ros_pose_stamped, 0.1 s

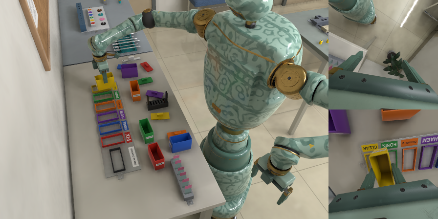R 481 -513 111, 0 1 -100, 16 99 1, 44. L 270 409 178, 1 -1 -100, 0 100 -1, 110. Base. Camera 822 631 1039, -37 -60 -71, -85 53 0
right_pose: {position: {x: 0.4812, y: -0.5134, z: 0.1114}, orientation: {x: 0.081, y: 0.997, z: 0.003, w: 0.001}}
right_gripper: {position: 0.0435}
left_pose: {position: {x: 0.2697, y: 0.4095, z: 0.1780}, orientation: {x: -0.002, y: 1.000, z: -0.003, w: 0.003}}
left_gripper: {position: 0.1100}
base: {forward: 0.0000, left: 0.0000, turn_left: 0.000}

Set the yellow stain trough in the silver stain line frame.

right_pose: {position: {x: 0.4890, y: -0.5558, z: 0.0987}, orientation: {x: 0.122, y: 0.993, z: -0.003, w: 0.003}}
right_gripper: {position: 0.0404}
left_pose: {position: {x: 0.2698, y: 0.4097, z: 0.1779}, orientation: {x: -0.002, y: 1.000, z: -0.003, w: 0.003}}
base: {forward: 0.0000, left: -0.0001, turn_left: 0.000}
